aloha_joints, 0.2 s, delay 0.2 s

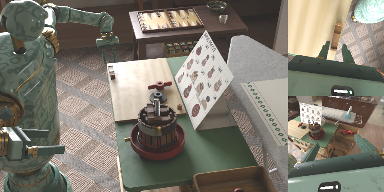R joints 8 56 78 136 -105 121 -53, 298 -378 451, 77 51 -38, 61 -75 26, 110. L joints 105 108 -116 82 -94 86 -130, 258 630 80, 10 -30 -95, -95 -31 0, 38. Torso joints 282. Base. Camera 636 -1129 1172, -9 80 -60, 100 10 -3
[1.835, 1.889, -2.030, 1.426, -1.649, 1.501, -2.268, 0.35, 0.148, 0.975, 1.356, 2.371, -1.831, 2.104, -0.917, 1.00, 0.282, 0.000, 0.000, 0.000]

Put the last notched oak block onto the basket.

[1.849, 1.848, -2.122, 1.386, -1.579, 1.417, -2.271, 0.35, 0.148, 0.975, 1.355, 2.371, -1.831, 2.104, -0.916, 1.00, 0.282, 0.000, 0.000, 0.000]
